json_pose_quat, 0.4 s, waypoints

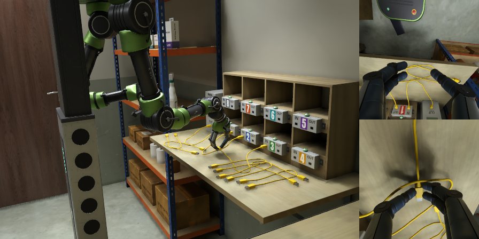R 536 -12 897, -4 15 -99, -100 3 5, 10, tips 0 -14 144, 12 14 146, -12 13 146. L 284 218 977, 27 0 -96, 0 100 0, 46, tips 0 32 145, 12 -32 146, -12 -31 146. Base. Camera -244 -1295 1402, 40 89 -23, 91 -42 -5
{"right": {"position": [0.536, -0.012, 0.897], "rotation": [0.037, -0.692, 0.718, 0.070], "gripper": 0.010, "thumb": [0.000, -0.014, 0.144], "index": [0.012, 0.014, 0.146], "middle": [-0.012, 0.013, 0.146]}, "left": {"position": [0.284, 0.218, 0.977], "rotation": [0.137, -0.002, 0.991, 0.000], "gripper": 0.046, "thumb": [0.000, 0.032, 0.145], "index": [0.012, -0.032, 0.146], "middle": [-0.012, -0.031, 0.146]}, "base": [0.000, 0.000, 0.000]}

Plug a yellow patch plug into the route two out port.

{"right": {"position": [0.539, -0.025, 0.955], "rotation": [0.210, -0.617, 0.733, 0.192], "gripper": 0.000, "thumb": [0.000, 0.008, 0.134], "index": [0.012, -0.003, 0.139], "middle": [-0.012, -0.004, 0.138]}, "left": {"gripper": 0.047, "thumb": [0.000, 0.033, 0.145]}}
